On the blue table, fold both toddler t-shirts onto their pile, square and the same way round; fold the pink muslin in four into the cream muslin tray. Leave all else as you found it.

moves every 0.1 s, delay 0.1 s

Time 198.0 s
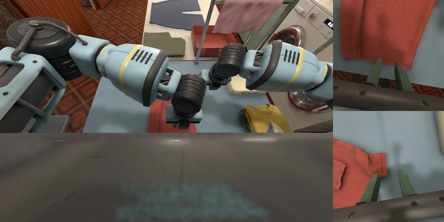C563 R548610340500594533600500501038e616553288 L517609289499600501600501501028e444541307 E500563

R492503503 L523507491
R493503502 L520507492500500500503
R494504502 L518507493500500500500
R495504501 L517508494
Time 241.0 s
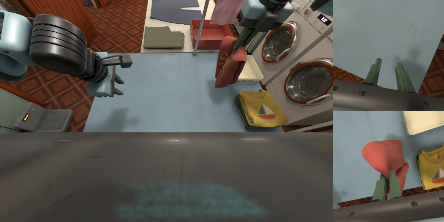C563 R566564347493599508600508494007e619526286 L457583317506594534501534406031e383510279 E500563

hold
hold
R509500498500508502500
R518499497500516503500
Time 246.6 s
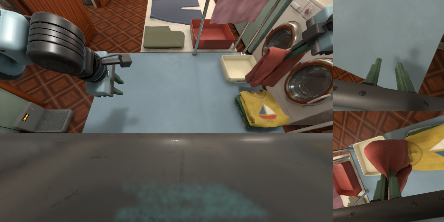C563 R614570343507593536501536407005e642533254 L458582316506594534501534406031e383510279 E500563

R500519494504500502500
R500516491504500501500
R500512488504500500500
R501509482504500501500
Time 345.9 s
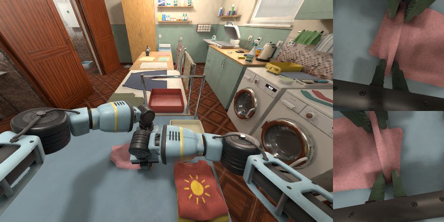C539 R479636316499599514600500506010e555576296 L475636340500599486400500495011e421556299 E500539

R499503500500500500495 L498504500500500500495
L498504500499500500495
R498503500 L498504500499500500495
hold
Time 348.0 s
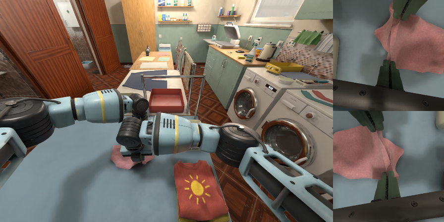C539 R473620315499599514600500506002e549567298 L470620339501599486400500495002e414546298 E500539

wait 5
R500501499
hold
hold
hold
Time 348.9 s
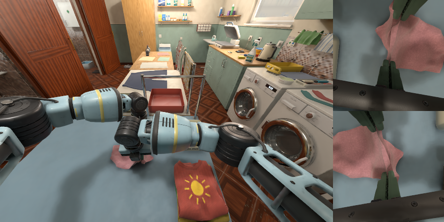C539 R473619315499599514600500506002e549567298 L469619339501599486400500495002e414546298 E500539

R503506501 L503507502
R506513502 L506514504
R509519503 L509520506
R510519503500500500510 L509522507e514510503
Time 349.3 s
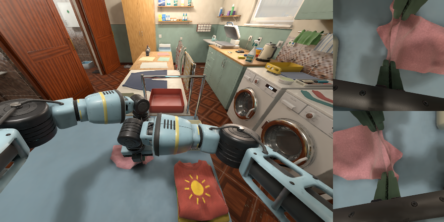C539 R475624316499599514600500506002e551570297 L472624340501599486400500495002e417550298 E500539

R509515501500500500506 L508522505
R507509500500500500511 L506518504
R505505500 L504516503
R503504499500500500520 L503515502
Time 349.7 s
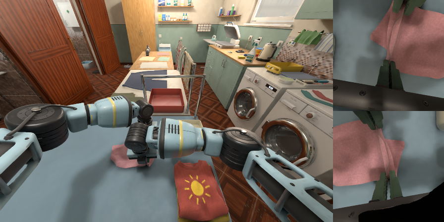C539 R478629316499599514600500506017e554572297 L474632342501599486400500495002e422554299 E500539

R503502500 L503511501
R503501500 L503508501501500500510
R504499498 L505504501
R504497497 L506502500500500500517
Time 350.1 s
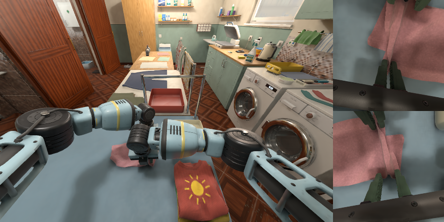C539 R479629316499599514600500506027e556573297 L476636343501599487400500495012e424556299 E500539

R504493497 L508502499
R504490497500500500503 L508502499499500500514
R504488496 L508502499
R504488496e504491503 L507502499500499500510
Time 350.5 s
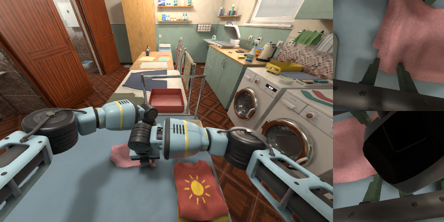C539 R481625314499599514600500506030e558571298 L479636343500599486400500495039e427557300 E500539

R503489496 L506502499
R503491497 L503500499500500500497
R503493497 L501495500
R503495498 L499487501500500499497
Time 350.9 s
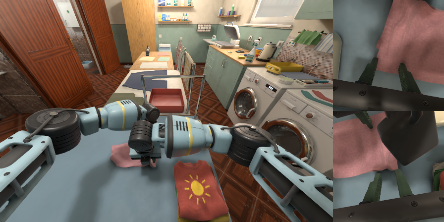C539 R483621313499599514600500506030e559569298 L481635343500599486400499494045e428557300 E500539

R502496498 L496478502e494485501
R501496498 L495474502500500500500
R501497498 L495477502
R502499499 L496483501
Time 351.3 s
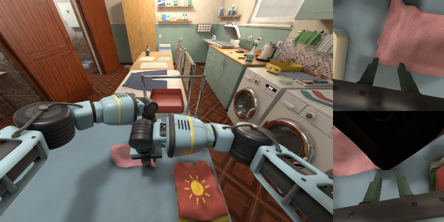C539 R483620312499599514600500506030e560568299 L479627344501599487400500494042e426552300 E500539

L497490501
hold
hold
hold
R501499500499498500500 L493497503500498500500
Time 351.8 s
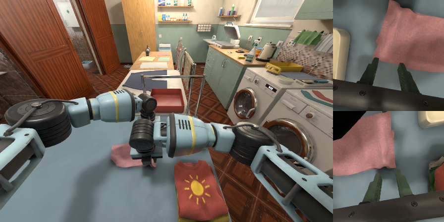C539 R483620312499599514600500506030e560568299 L478623344501599487400500494042e424550300 E500539

R502498500499495500500 L484493506500496500500
R503497501499492500500 L474489510500493500500
R504496501499490500500 L468487511501492500500e479490496
R504496502498488500500 L466487510501491500500
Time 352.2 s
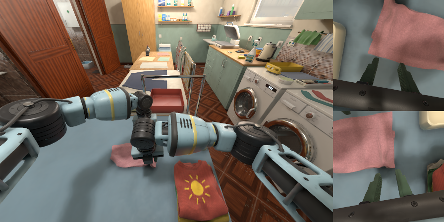C539 R484619312498599513599500513030e562568299 L472621346502599487401500489042e420549299 E500539

R503496502498488499500 L468489508501490500497
R503497504499487499500 L470493505501489500500
R502498504499486500500 L472497502501487501500
R502498505499485500500 L474500499500484501500
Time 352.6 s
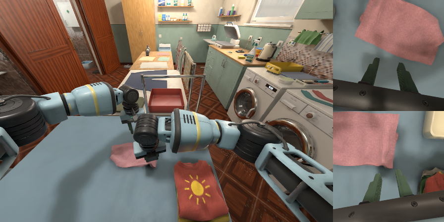C539 R486617313497599510595500531030e564566299 L458616349504599489403500474039e410545296 E500539

R502498506499483499500 L475500498501482501500e480495491
R501499507499483499500 L475500497501481501500e479495490
R501499509499483500500 L476500496501481501496e480495490
R501499510499483500500 L478501494501482500500
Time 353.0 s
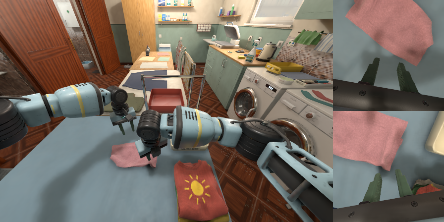C539 R486616316495600508583500555030e565564300 L446616348505600491415499447037e399543292 E500539

R501497511499483500500 L480498495501482500500
R501499511499483499500 L481500494501482501500
R501500512499483499500 L483501494501481501500
R500500511500483499500e497493501 L486500494501481501500
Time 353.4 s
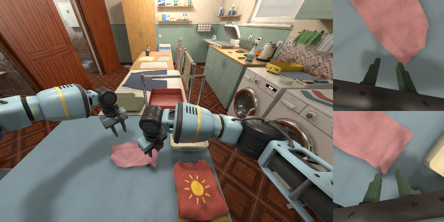C539 R487615321495600505567500575030e564563300 L437615345506600495433500426035e391542287 E500539

R499500511500483499500 L488500494501482501497
R499501512501483498500 L490501494502482501500
R499503513501484498500 L490503494502481501500e490495492
R498503514501484498500 L490503494502481501500
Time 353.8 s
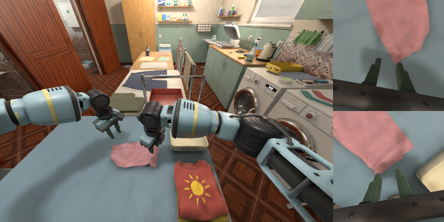C539 R487616326496600504546498589030e562561300 L432616343505600499456501410032e386541283 E500539

R498504515501484498500 L491503494502482501500
R497505515502484498500 L492505493502482501500
R497505516502484498500 L493505493503481501500
R496506516501483497500 L495506492502481501497
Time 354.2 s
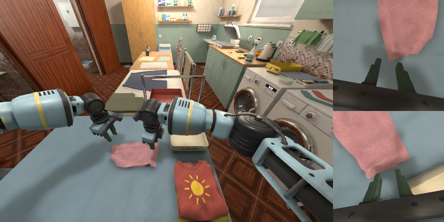C539 R486618332498600506523495597030e557560300 L429618340503600503482504402032e382541279 E500539

R496507517501484497500 L496506492502482501500
R496506514501487498500 L498506494502486501497
R497504510501491499500 L499504496501489501500e499497499
R499502505501495500500 L500502497
